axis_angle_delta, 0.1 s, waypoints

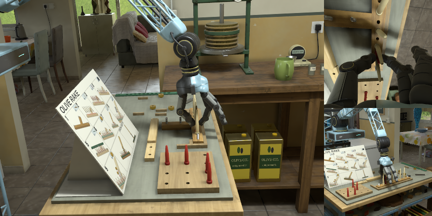R 878 -42 80, 10 1 -99, 99 2 10, 8, tips 0 -17 175, 30 96 176, 0 15 179, -30 95 176. Base. Camera 835 -1228 565, -6 94 -34, 100 5 -5

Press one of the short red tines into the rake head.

position: 0.0 0.0 4.0; rotation: 0.00 -0.26 -0.96 0.4; gripper: 2.2; thumb: 0.0 -0.9 -0.1; index: 0.0 1.3 -0.7; middle: 0.0 0.7 -0.1; ring: 0.0 1.3 -0.7
base: 0.0 0.0 0.0
